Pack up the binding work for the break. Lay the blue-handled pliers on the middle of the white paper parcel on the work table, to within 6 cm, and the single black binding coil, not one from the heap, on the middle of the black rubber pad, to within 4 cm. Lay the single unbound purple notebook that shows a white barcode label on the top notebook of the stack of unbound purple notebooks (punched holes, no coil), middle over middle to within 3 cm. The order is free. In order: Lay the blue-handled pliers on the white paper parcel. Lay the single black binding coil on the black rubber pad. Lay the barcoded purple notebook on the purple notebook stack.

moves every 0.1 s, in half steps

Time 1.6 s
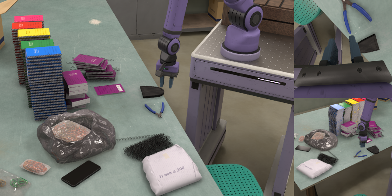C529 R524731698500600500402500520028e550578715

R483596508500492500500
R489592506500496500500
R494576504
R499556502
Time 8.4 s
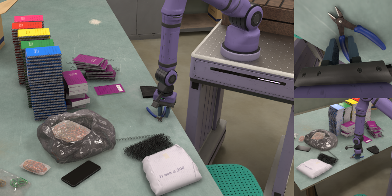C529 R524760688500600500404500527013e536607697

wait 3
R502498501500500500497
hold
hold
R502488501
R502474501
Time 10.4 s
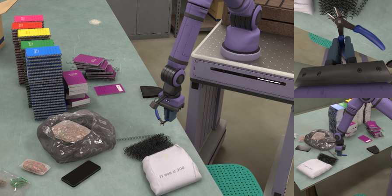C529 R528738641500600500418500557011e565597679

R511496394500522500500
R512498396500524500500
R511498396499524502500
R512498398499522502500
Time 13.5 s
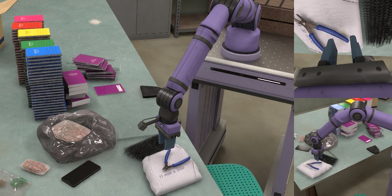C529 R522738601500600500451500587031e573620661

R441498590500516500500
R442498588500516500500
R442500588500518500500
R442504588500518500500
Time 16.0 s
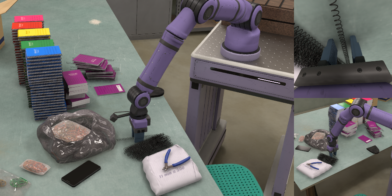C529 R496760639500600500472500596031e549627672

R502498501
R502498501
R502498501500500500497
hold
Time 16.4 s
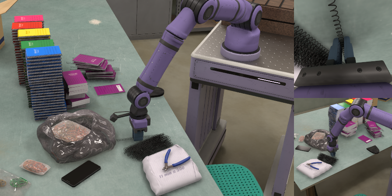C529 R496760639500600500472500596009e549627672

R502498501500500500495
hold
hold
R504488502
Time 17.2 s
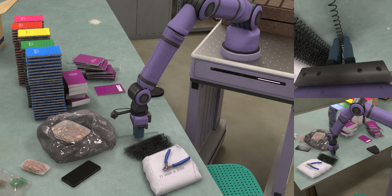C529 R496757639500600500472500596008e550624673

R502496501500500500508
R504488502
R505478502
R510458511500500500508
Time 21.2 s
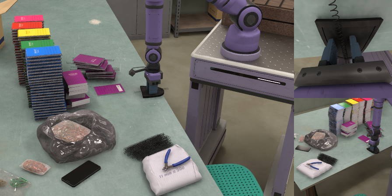C529 R510757737500600500468500595030e518604739

hold
hold
R502488501
R502476501
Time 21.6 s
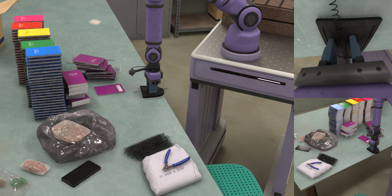C529 R509756737500600500468500595030e518603739

R488462502
R472452503500500500540
R446456505500500500540
R423466506500498500540
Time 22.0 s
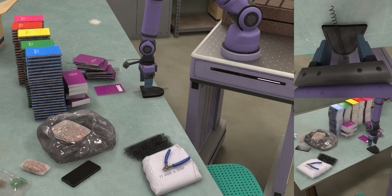C529 R500747737500600500468500595069e523596740

R410480507500498500535
R401490507
R401496507
R398498508
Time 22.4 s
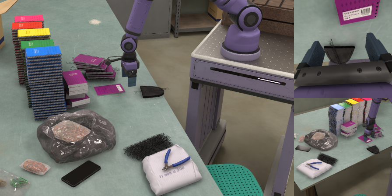C529 R478745739500600500467500595093e521599740

R399504506500498500500
R404510506
R428522506
R452530505499500502500
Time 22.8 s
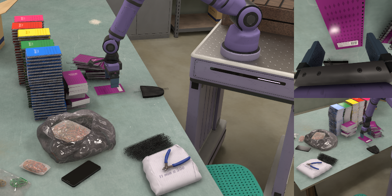C529 R459749740501600500466500594093e514609741

R477528503
R495522502
R503512499
hold
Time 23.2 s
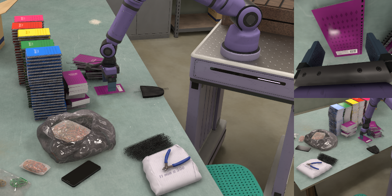C529 R457754740500600500466500594093e511615741

hold
R502496501
R502498501
R500508504
R501518507
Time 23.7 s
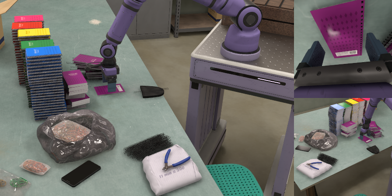C529 R457755741500600500467500594093e511615741

R502522505
R501524503
R502518501
R502510501
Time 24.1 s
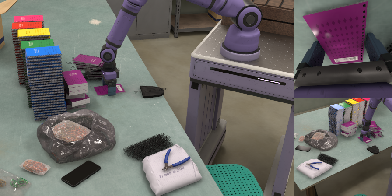C529 R457760741500600500467500594093e509620742

R502502501
hold
hold
R502498501500500500497
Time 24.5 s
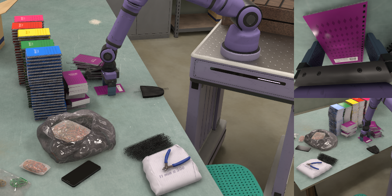C529 R457760741500600500467500594093e509620742

hold
R502496501500500500497
hold
R504496502500500500497
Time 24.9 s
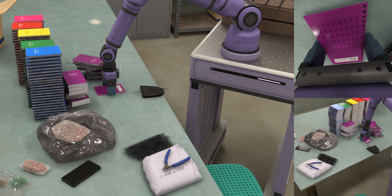C529 R457760741500600500467500594086e509620741

hold
R502498501500500500497
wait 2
R502488501
R502474501
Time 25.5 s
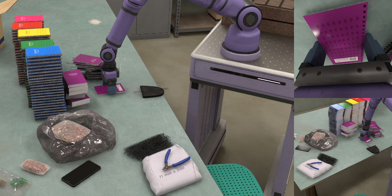C529 R457759741500600500467500594086e509619742

R502452501
R502434501500502500500
R502418501500518500500
R502414501500534500500
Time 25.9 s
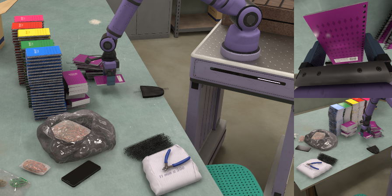C529 R457744741500600500476500597086e514609741

R502424501500544500500
R502436501500550500500
R501440498500552500500
R497440497500554500500
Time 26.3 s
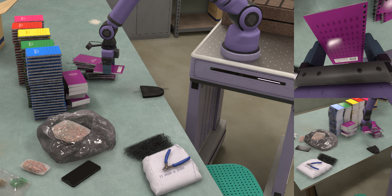C529 R457730741500600500514500599086e521599736

R491442492500554500500
R485448485500550500500
R477452477500550500500
R469458471500552500500
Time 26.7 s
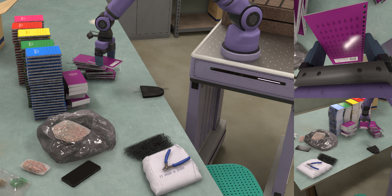C529 R452719736500600500552500586086e526596729

R466472468502552501500
R461480464502554501500
R460488461500552500500
R459494460500550500500
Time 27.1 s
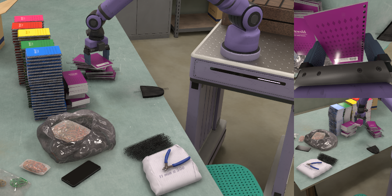C529 R443716728500600500581500558086e526601719

R450498454500544500500
R440500443499538502500
R435506439499520502500
R433516438
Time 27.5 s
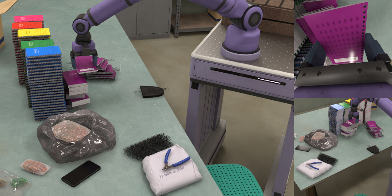C529 R431716717500600500592500539086e521614713

R450530454
R471540472
R486536487499500502500
R497526497
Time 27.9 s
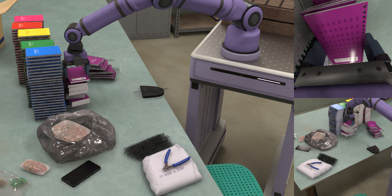C529 R423725709500600500592500538086e516627712

R502512501
R504506502
R503500503
hold
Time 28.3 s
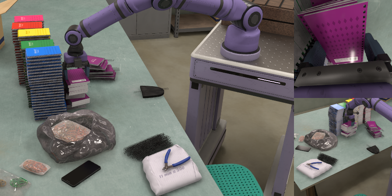C529 R423727709500600499592501538086e516628712

hold
hold
R504498502500500500508
hold
R502496501
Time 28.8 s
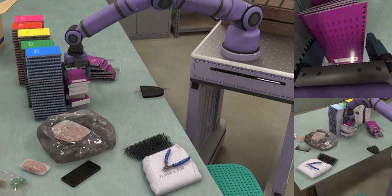C529 R423727710500600499592501538094e516628712

hold
hold
hold
R504488502
R504476502
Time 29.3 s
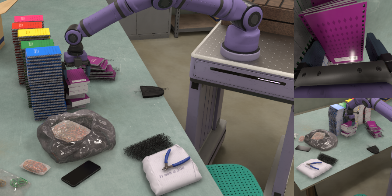C529 R423725710500600499592500539094e516628712

R505460502
R509448504
R522446510
R537452514
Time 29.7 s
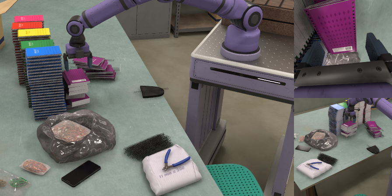C529 R426715711500600499592501539094e519620712

R554460521
R567468527
R570474530503500499500
R563480525e536450492
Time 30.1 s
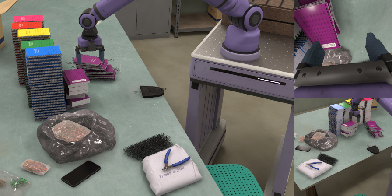C529 R440709717500600500592500539094e527605712

R547484518e527466494
R529490513e515480500
R515494506e506490501
Re501500498
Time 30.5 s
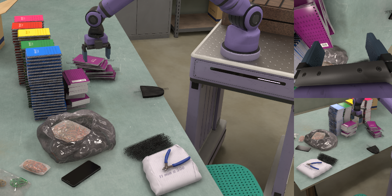C529 R445708719500600500592500539094e531600711

R502496501
hold
hold
hold
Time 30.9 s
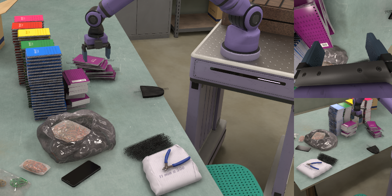C529 R445708719500600501592500539094e531600711

hold
hold
hold
hold
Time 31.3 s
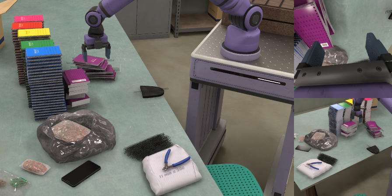C529 R445708719500600501592500539094e531600711

done
